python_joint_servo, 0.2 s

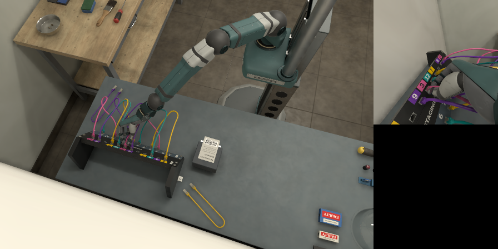R joints -51 66 57 -4 69, 562 685 985, -6 82 -57, 100 5 -4, 0, tips 15 37 124, 16 55 125, 6 45 63. Torso joints 672. Base. Camera 128 936 2090, 16 -34 -93, -95 -30 -5
arm.servo_j([-0.895, 1.154, 0.994, -0.078, 1.208])
arm.gripper.move(0.000)
arm.move_thumb(0.015, 0.037, 0.124)
arm.move_index(0.016, 0.055, 0.125)
arm.move_middle(0.006, 0.045, 0.063)
torso.move(0.672)
base.move(0.000, 0.000, 0.000)

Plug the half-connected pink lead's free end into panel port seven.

arm.servo_j([-0.897, 1.153, 0.999, -0.081, 1.207])
arm.move_thumb(0.016, 0.048, 0.121)
arm.move_index(0.017, 0.046, 0.121)
arm.move_middle(0.006, 0.045, 0.062)
